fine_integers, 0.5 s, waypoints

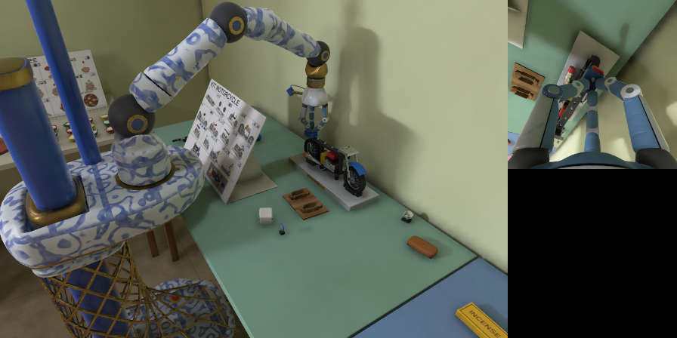R 641 12 149, 0 0 -100, 100 -1 0, 12, tips 0 -14 147, 13 7 147, -11 7 146. Base. Camera -48 -833 674, 40 74 -54, 87 -49 -3
64120,1242,14862,22324,22084,-53,1152,0,-1385,14680,1252,697,14663,-1122,678,14630,0,0,0

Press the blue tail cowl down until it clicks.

64065,1232,15086,22376,22139,-46,1722,0,-1668,14769,1257,754,14650,-1638,634,14901,9,2,0
